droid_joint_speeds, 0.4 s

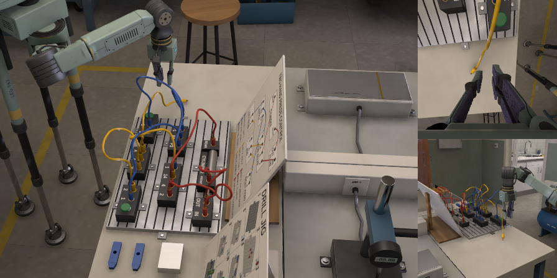R joints 41 114 -72 107 -60 98 134, 622 147 126, -2 2 -100, -88 -48 1, 20. Torso joints 576. Base. Camera 1672 -865 1199, -48 56 -68, 77 64 -2

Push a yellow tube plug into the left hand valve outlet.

[-0.46, -0.01, -0.22, -0.28, -0.13, -0.08, 0.81, 0.83, -0.002, 0.000, 0.000, 0.000]
